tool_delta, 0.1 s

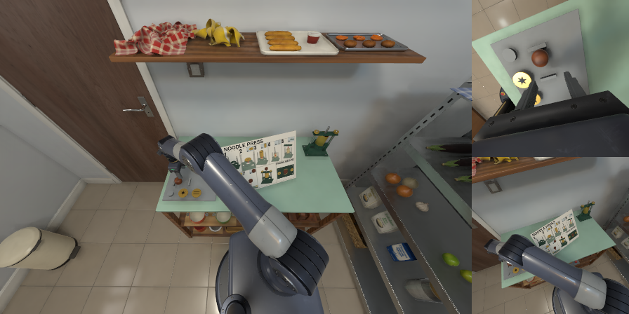R -304 746 482, 0 100 0, 3 0 100, 56. Base. Head 0 52. Camera 848, 0 79 62, 100 0 0

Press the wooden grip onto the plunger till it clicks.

R524490518500500495500
